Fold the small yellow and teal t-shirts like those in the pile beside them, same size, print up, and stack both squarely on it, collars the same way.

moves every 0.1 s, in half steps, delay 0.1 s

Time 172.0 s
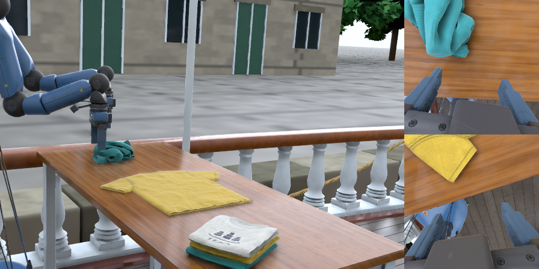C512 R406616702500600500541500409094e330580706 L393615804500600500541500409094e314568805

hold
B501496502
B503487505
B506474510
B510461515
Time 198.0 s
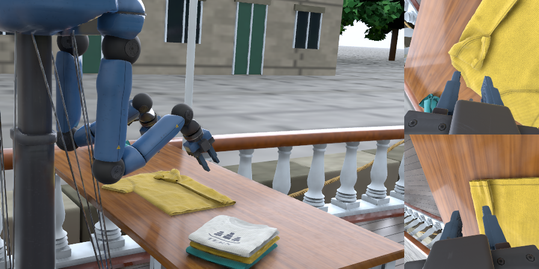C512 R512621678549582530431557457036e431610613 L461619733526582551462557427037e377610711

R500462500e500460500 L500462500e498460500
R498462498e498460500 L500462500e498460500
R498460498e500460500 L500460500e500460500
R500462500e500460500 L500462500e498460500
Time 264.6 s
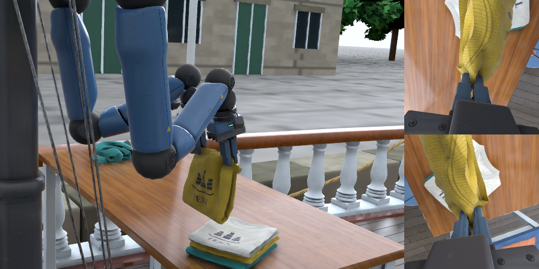C512 R521595582519597513581476553010e472576514 L500595611521597514419525447009e418576593

R513504465502482498500 L498504448498482498500
R513504467500482498500 L498504450500482496500
R515506469500482498500 L498506450498482496500
R515506469500482498500 L500506452498482498500
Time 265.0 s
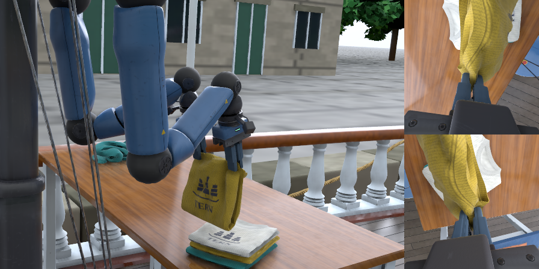C512 R524596575519597517573475563010e470577509 L500596600521596516427526436009e417577592

R515506469500480498500 L500506454498482498500
R515506469500480498500 L498506452498480498500
R513504469500482498500 L498506450498480498500
R513504469500482498500 L498504450498482496500
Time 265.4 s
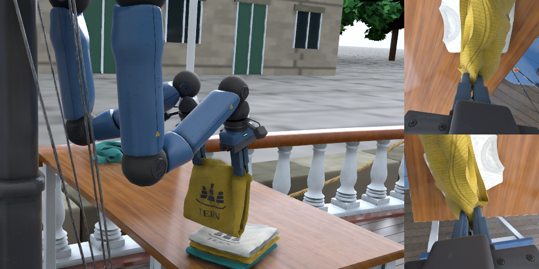C512 R527598568517596520563474573010e468577505 L499598589520596518438527426009e417577590

R515506469500482500500 L498504452498482496500
R515506467500482500500 L500506452498482498500
R512506471500484498500 L500506456498484498500
R509510485498490500500 L500510476496490500500
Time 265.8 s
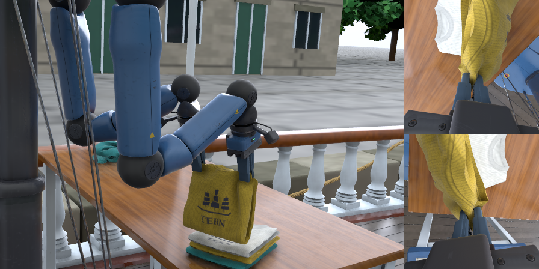C512 R531599561514596523552473581010e466577502 L499599578520596520450528418008e418576588

R504512498496496502500 L502512496496496504500
R504514506494498502500 L504514506496500506500
R503514508494500504500 L503514508496500504500
R503514508496500504500 L504514506494500504500
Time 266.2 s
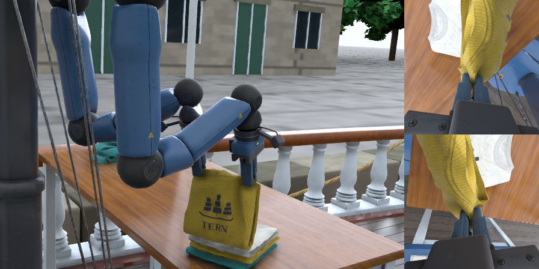C512 R532602559513597521548476584010e467577503 L500602576517597519452525416008e419576588

R504512504496500502500 L502514506496500504500
R502508502 L502508502498500502500
hold
hold
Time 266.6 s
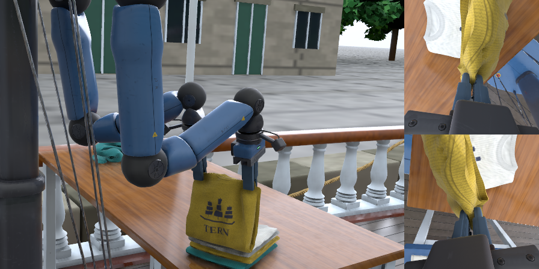C512 R533605561511598518549479585010e468577504 L500605577515598515452521415008e420576588

hold
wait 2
L500500502
hold
hold
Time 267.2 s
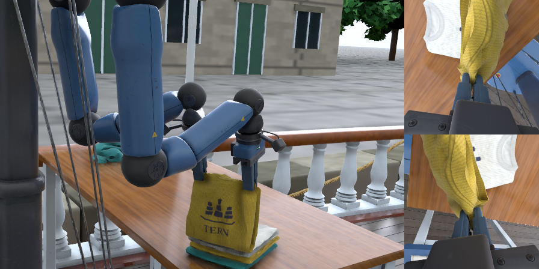C512 R533605561511598518549479585010e468577504 L500605577515598515452521415008e420576588

hold
R500504502500500502500 L498504502
R500510502 L498510502
R500512502 L498512502500498502500
R498512504 L498512504
R503512510 L505510512
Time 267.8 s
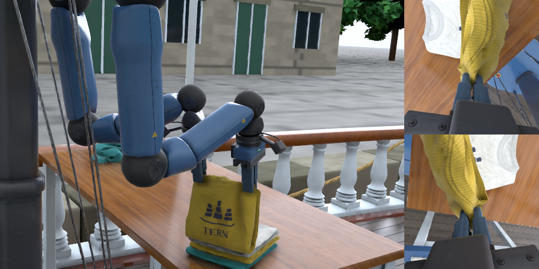C512 R533606561510598518549480585010e468577504 L500607577514598515452521415008e419576588

R511510519498500502500 L510510521498500502500
R514510525496500502500 L514510523
R516510527 L514510525498500502500
R516510525498500502500 L514510525498500504500
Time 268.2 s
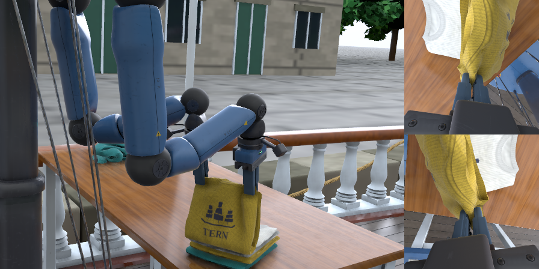C512 R534609565509598516549481585010e471577506 L502609581513598515452519414008e420576589

R514510525 L514510525
R512514525498498502500 L514514525498500504500
R514516525496498502500 L512518525498500504500
R514520525496500502500 L514518525498498504500
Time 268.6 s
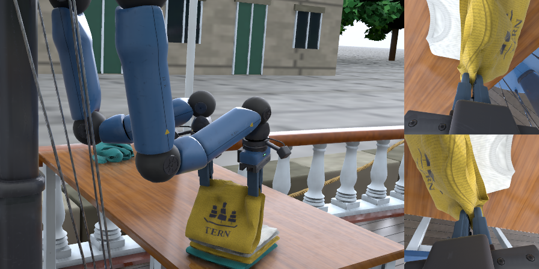C512 R538612570508599515549483585010e476576511 L505612587511599513451516414008e423576590

R516520525496500502500 L516520525498498504500
R516520525496500502500 L514520527498500506500
R514520525496500502500 L514520525498500506500
R512522523496500502500 L512524521498500504500
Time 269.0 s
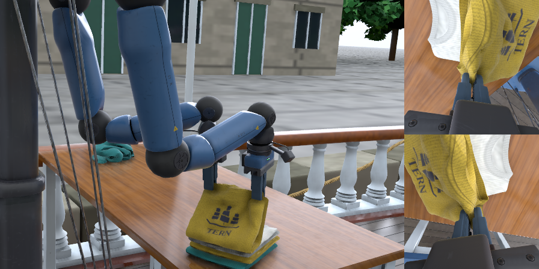C512 R541617576506599511550487586010e480574516 L508616593507599511451513414008e426575591

R511526519 L510526521498500502500
R511526519498500502500 L511526519496500502500
R511526519496500502500 L511526519496500502500
R511528519496500502500 L511528519496500502500
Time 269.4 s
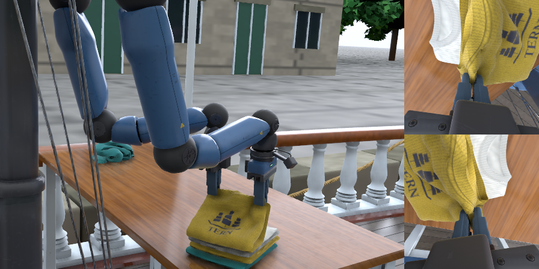C512 R544622581504600509550490586010e484573520 L511622597505600508451509414008e429574592

R511528519496500502500 L510528521496500502500
R509528517496500502500 L509528517496500502500
R507526513496500502500 L507528513496500502500
R507528511496500502500 L505528510498500502500
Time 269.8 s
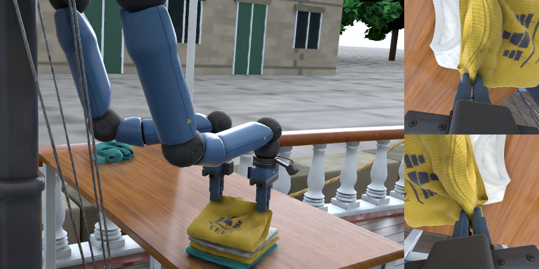C512 R546629585503600505550494586010e488570525 L514629601503600505450506413008e432573593

R507528511 L505528510498500502500
R505528510498500502500 L505528510496498502500
R505526510496500502500 L505526510496498502500
R505524508 L505524508496500502500
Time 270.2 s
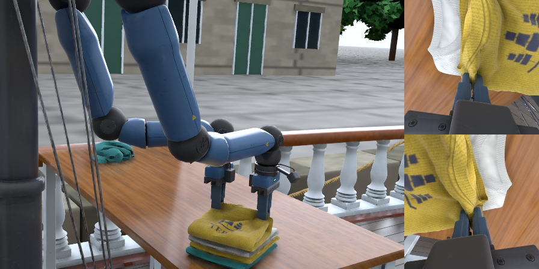C512 R547635587501600503550497586010e491568529 L515635604502600503451503413008e435573595

R504522506498498502500 L503522508
R502522504 L502522506
R502520504 L502522504500500502500
R502522504 L502522504
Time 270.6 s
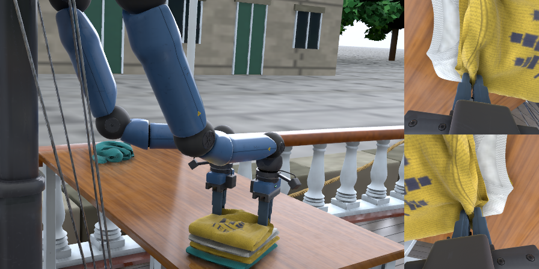C512 R549640589500600501550499587009e494566532 L516640606501600501451501413008e437572595

R502526504498500500500 L502522504498500502500
R500524502 L500520504
R500520500498500502500
hold
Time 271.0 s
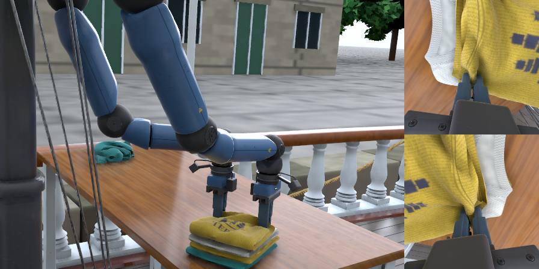C512 R549642590501600501550499587010e496564534 L517642606501600500450500413008e439571596

hold
hold
hold
hold
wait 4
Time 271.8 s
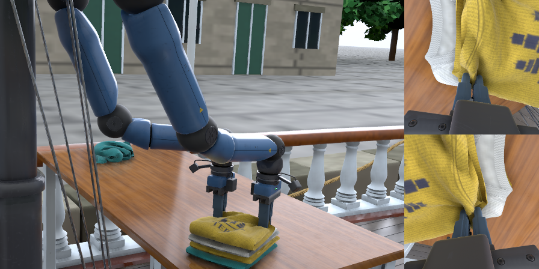C512 R549642590500600500550500587010e496564534 L517642606501600499450500413008e439571596

R498514500 L498510506
R498510500500500502510 L498508506502500502510
R500510500500500502506 L498508504502500502506
hold
hold
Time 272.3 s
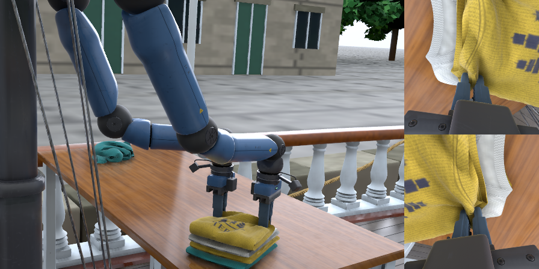C512 R549642590499600500550500587016e496564534 L517642606501600500450500413018e438571596

hold
hold
R500504500500500498506 L498506500500500502506
R502504502 L500506504
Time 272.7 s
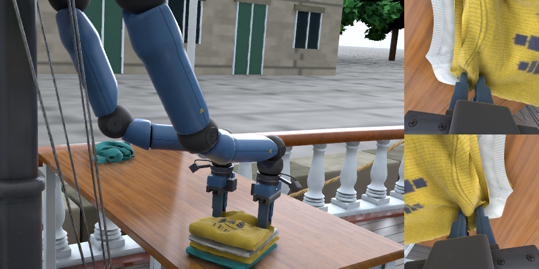C512 R549642590499600500550500587017e496564534 L517643606500600500451500413015e438571596

R502504504500500500513 L502506506500500500514
R504504506 L503506508
R504504506498500500507 L503504510502500500521
R503502508 L503504508
